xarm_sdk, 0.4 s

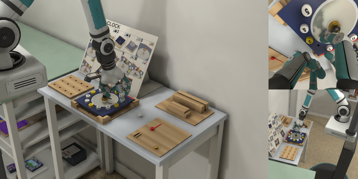R 503 9 80, 21 0 -98, 95 23 20, 54, tips 0 27 98, 37 -12 146, 23 31 147, -23 32 146, -37 -12 146. Base. Camera -260 -1207 923, 50 71 -49, 81 -58 -1
arm.set_servo_cartesian([502.6, 9.0, 80.3, 168.4, 2.6, 103.2])
arm.set_gripper_position(291)
arm.move_thumb(0.0, 27.4, 98.3)
arm.move_index(36.8, -11.8, 146.5)
arm.move_middle(22.8, 31.4, 146.5)
arm.move_ring(-22.9, 31.6, 146.5)
arm.move_little(-37.0, -11.8, 146.4)
base.move(0.0, 0.0, 0.0)

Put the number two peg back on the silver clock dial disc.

arm.set_servo_cartesian([510.7, -19.6, 75.8, 155.9, 3.0, 109.6])
arm.set_gripper_position(294)
arm.move_thumb(0.0, 28.4, 99.5)
arm.move_index(36.9, -11.6, 146.7)
arm.move_middle(22.7, 31.1, 146.4)
arm.move_ring(-22.9, 31.8, 146.4)
arm.move_little(-37.7, -12.2, 147.1)
